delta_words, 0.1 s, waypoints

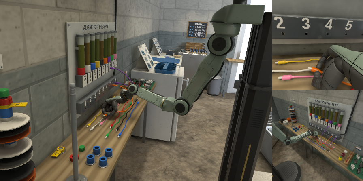R -168 630 1337, -32 86 -40, -79 -1 61, 2, tips 23 40 128, 25 67 131, 8 54 76, -14 52 68. Camera 1400, 2 31 95, 100 -5 0

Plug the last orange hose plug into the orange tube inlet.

R right 3 up 16 away 2 tipaway 0 close 2t500511496i502490495m500500500r500500500
